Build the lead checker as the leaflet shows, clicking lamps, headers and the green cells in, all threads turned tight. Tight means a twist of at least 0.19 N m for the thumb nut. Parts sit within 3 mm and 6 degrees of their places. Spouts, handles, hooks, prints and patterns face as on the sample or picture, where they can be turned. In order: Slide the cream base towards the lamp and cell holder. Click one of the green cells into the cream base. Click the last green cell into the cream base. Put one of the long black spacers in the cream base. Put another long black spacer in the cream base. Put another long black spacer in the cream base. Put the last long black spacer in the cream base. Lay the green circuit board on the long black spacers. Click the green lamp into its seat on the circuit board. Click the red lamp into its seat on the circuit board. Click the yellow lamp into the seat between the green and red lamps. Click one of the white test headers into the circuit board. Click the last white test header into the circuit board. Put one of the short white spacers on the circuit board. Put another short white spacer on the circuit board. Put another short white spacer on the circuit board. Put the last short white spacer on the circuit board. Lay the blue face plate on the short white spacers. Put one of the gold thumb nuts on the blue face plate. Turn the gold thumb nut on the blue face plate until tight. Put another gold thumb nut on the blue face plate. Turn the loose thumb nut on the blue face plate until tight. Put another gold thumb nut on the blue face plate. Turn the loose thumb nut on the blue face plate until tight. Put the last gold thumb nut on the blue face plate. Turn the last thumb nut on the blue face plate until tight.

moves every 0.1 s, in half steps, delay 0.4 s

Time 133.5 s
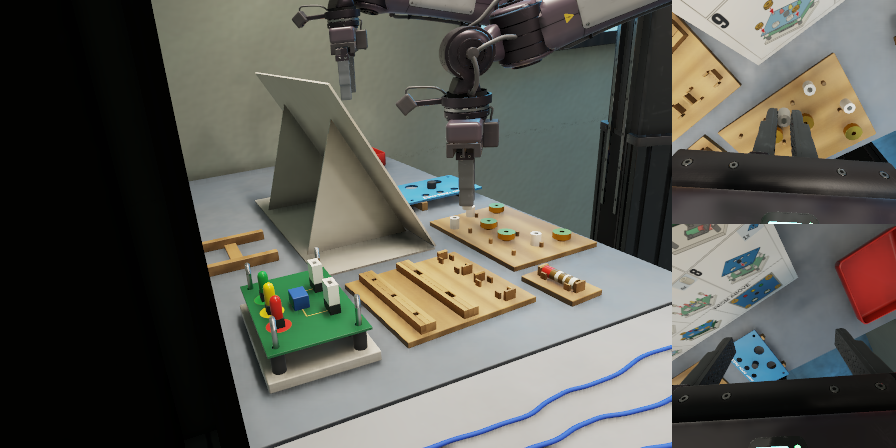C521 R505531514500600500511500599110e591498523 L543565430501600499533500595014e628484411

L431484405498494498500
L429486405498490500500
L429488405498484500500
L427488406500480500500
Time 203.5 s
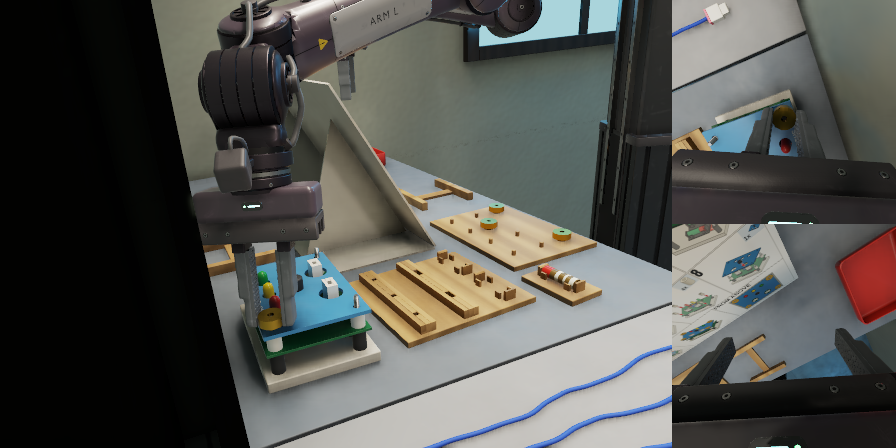C521 R505531514500600500511500599110e591498523 L478564354499599483401500511023e542486414

L502498500500620500500
L502498502500620500500
L502498502500618500500
L502498502500618500500
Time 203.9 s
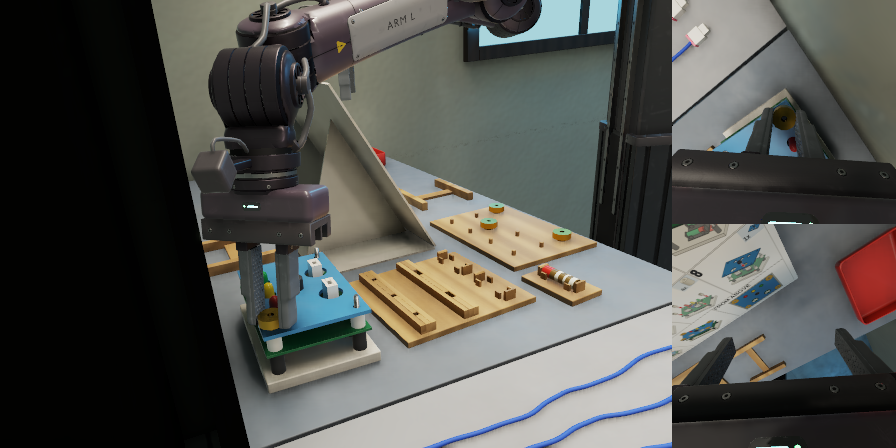C521 R504532514500600500511500599110e591498523 L478564354493599485411500545023e548490415

L502498502500620500500
L502498502500620500500
L502496502500610500510
L504496504500568500508
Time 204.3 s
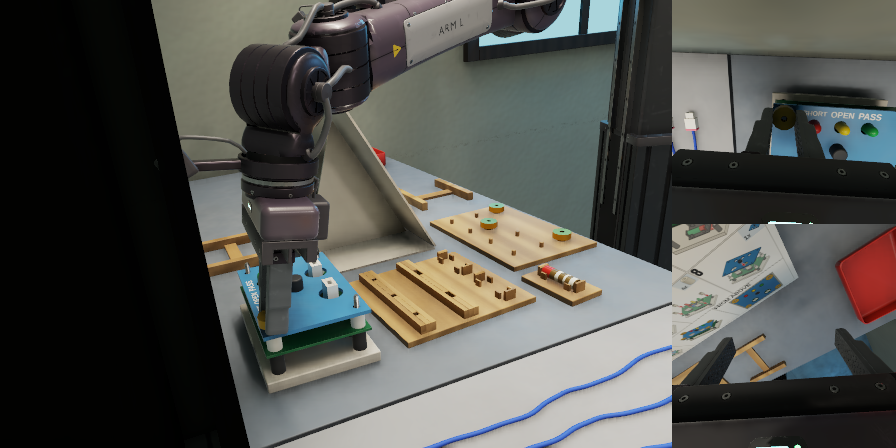C521 R505531514500600500511500599110e591498523 L479564354483599497480500598023e556493412

L504496504500526500500
hold
hold
hold
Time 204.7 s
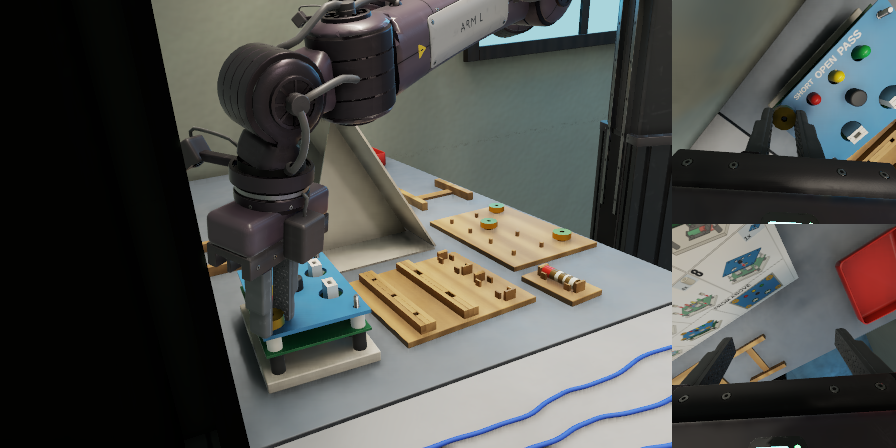C521 R504531514500600500511500599110e591498523 L478564354487599511562500578023e555491404

L502498500500490500500
L500500500500450500500
L502498500500406500500
L502496502498386500500e507512547
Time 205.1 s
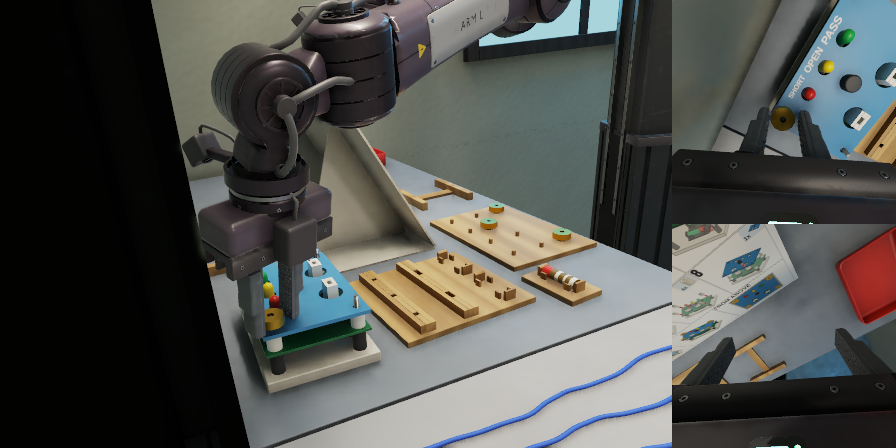C521 R504531514500600500511500599110e591498523 L478564354488599512571500571031e554490402

L502496504498382500500
L502498504500384500500
L502498500498384500500
L502498500498384500500
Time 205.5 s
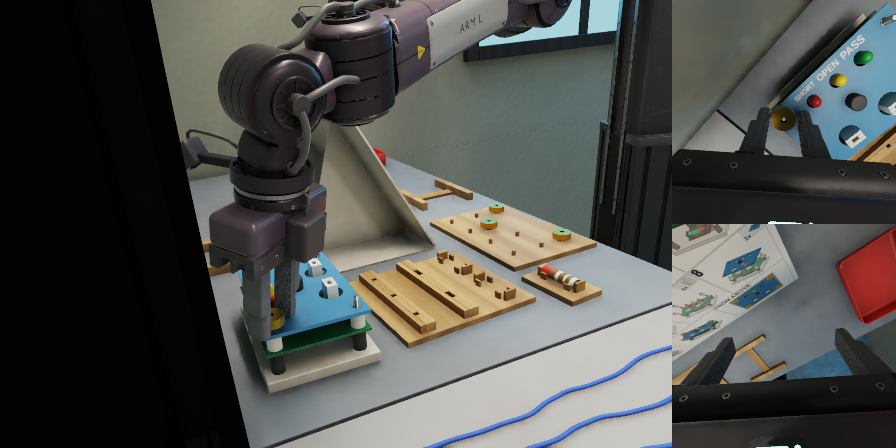C521 R504531514500600500511500599110e591498523 L478565354485599507540499592031e556492407

L502498500500384500500
L502498502500384500500
L504496502498390500469
L504496502498432500500
